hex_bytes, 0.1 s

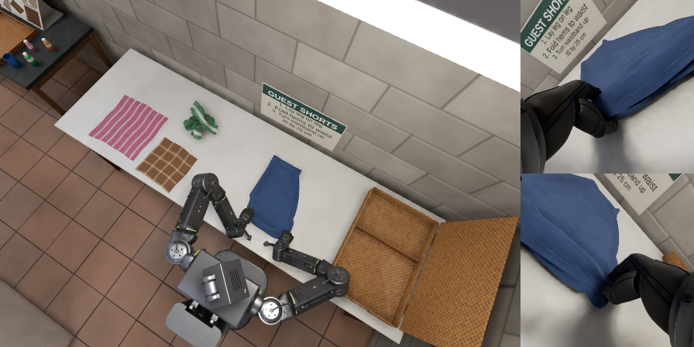R 166 1561 200, 0 100 0, 49 0 87, 0, tips 16 39 101, 13 52 105, 3 49 105, -10 45 102, -24 46 92. L -15 1570 306, 7 99 10, -50 12 -86, 25, tips 13 -26 103, 18 -61 105, 4 -65 105, -11 -66 102, -24 -68 92. Base. Camera 1583, 3 94 34, 100 -3 0

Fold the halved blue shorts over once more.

800800800800800800FFF8008008008008008008008008008008008008008008007F57F1805818801819FFF7F38078137F48137FC8008297FE80083B80080083B800800800800
